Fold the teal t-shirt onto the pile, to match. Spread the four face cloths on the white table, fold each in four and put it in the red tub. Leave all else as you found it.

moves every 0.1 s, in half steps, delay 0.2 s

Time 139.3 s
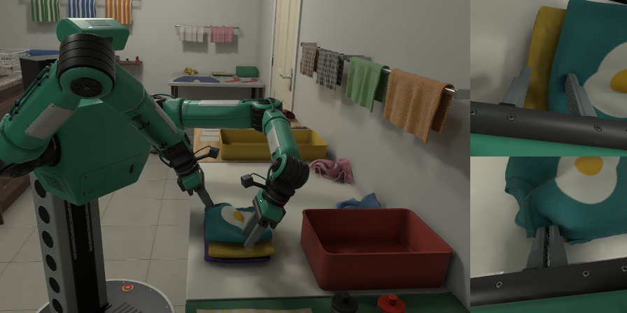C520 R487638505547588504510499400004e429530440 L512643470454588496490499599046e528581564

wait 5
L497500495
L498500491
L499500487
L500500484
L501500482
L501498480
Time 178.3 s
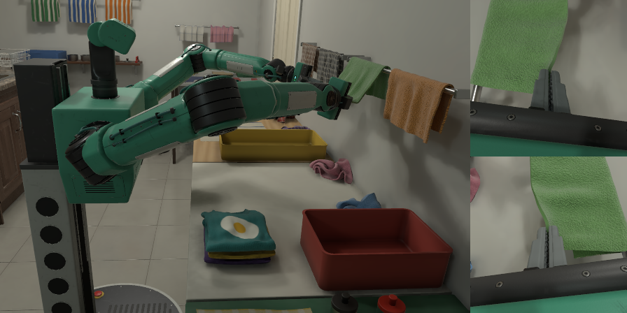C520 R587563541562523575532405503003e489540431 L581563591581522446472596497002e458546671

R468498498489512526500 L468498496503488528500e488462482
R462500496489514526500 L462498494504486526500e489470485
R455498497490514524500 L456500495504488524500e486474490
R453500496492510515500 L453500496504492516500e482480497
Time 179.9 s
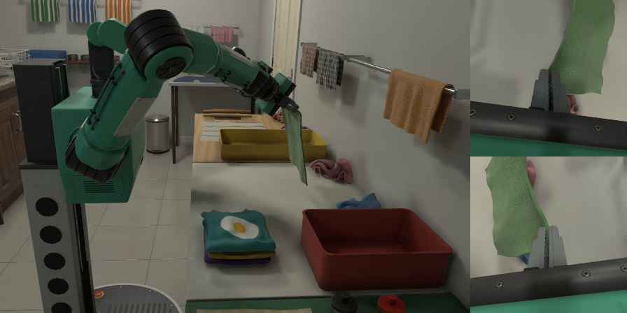C520 R547571537566549557557418506003e467520427 L541571588576549458444583494002e435538680

R498498500
hold
hold
hold
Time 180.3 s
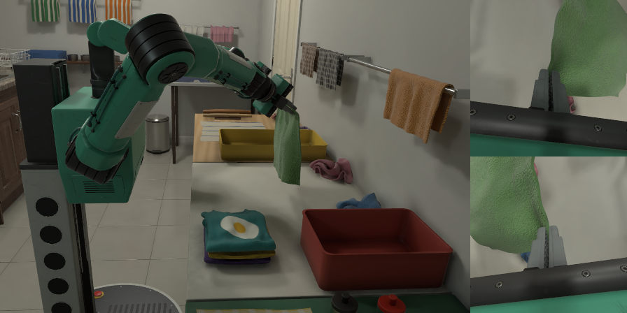C520 R546571538565549557557418506003e467520427 L541571588576550458443582494002e435538680

hold
hold
hold
hold
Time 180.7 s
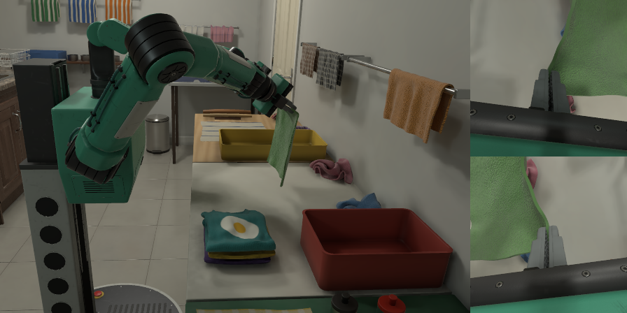C520 R546571538565549557557418506003e467520427 L541571588576550458443582494002e435538680

hold
hold
hold
hold
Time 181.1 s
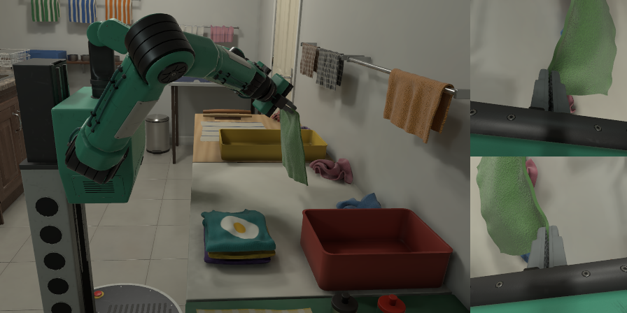C520 R546571538565549557557418506003e467520427 L541571588576550458443582494002e435538680

hold
hold
hold
hold
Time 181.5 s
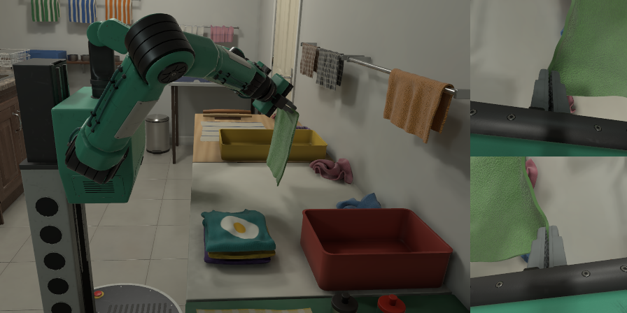C520 R546571538565549557557418506003e467520427 L541571588576550458443582494002e435538680

hold
hold
hold
hold
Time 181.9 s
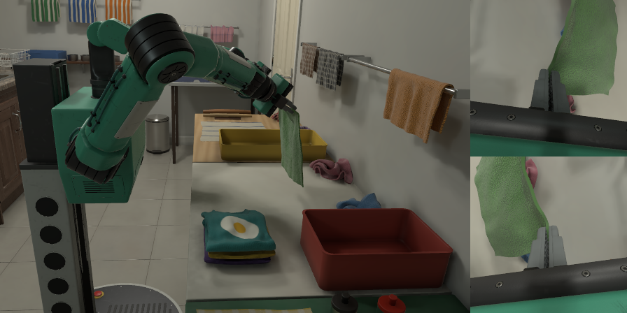C520 R546571538565549557557418506003e467520427 L541571588576550458443582494002e435538680

hold
hold
hold
hold
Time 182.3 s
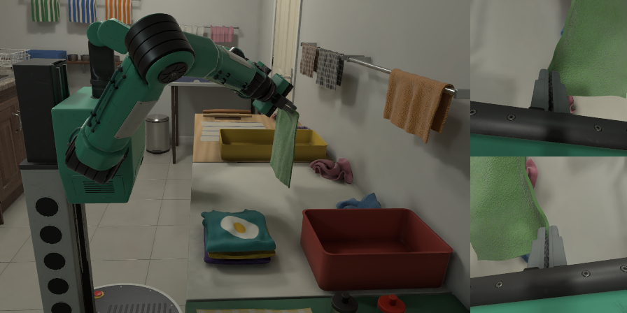C520 R546571538565549557557418506003e467520427 L541571588576550458443582494002e435538680

hold
hold
hold
hold
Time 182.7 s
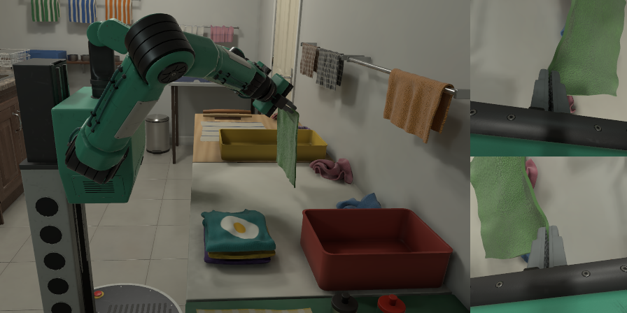C520 R546571538565549557557418506003e467520427 L541571588576550458443582494002e435538680

hold
R509504504500500502500e521512505 L509502504500498502500
R524508512499502504500e541526508 L524508512
R541518519499502506500e557538512 L540516521500498506500
